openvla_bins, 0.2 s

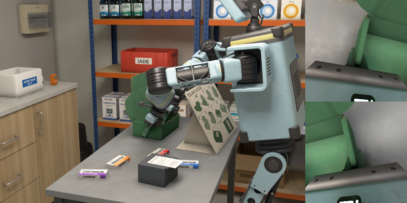R 62 110 2135, -37 85 39, 42 -22 88, 9. L -35 159 1932, -42 82 40, 42 -22 88, 9. Base. Camera 641, -1 -97 -24

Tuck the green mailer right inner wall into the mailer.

128 134 129 128 128 128 18 128 128 128 128 128 128 1 128 128 128
